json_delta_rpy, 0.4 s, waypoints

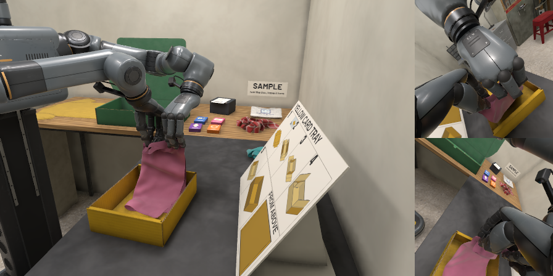R 526 97 154, 4 -10 -99, -11 99 -10, 0, tips 16 40 123, 24 54 125, 6 54 125, -13 48 121. L 604 109 163, 1 -11 -99, -12 99 -11, 0, tips 17 -37 125, 24 -53 126, 6 -52 126, -13 -47 121. Base. Camera 1047 -450 444, -48 80 -35, 85 52 1

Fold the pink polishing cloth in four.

{"right": {"position": {"x": 0.0, "y": -0.2, "z": -0.3}, "thumb": {"thumb_x": 2.0, "thumb_y": 8.4, "thumb_z": -3.1}, "index": {"index_x": -0.9, "index_y": -6.4, "index_z": -2.2}, "middle": {"middle_x": 0.0, "middle_y": -3.4, "middle_z": -1.5}, "ring": {"ring_x": -0.1, "ring_y": -0.1, "ring_z": 0.0}}, "left": {"position": {"x": 0.3, "y": 0.0, "z": -0.4}, "thumb": {"thumb_x": 1.7, "thumb_y": -17.1, "thumb_z": -5.7}, "index": {"index_x": -1.0, "index_y": 11.4, "index_z": -4.2}, "middle": {"middle_x": 0.0, "middle_y": 7.0, "middle_z": -3.3}, "ring": {"ring_x": -0.4, "ring_y": 0.1, "ring_z": 0.0}}, "base": {"forward": 0.0, "left": 0.0, "turn_left": 0.8}}
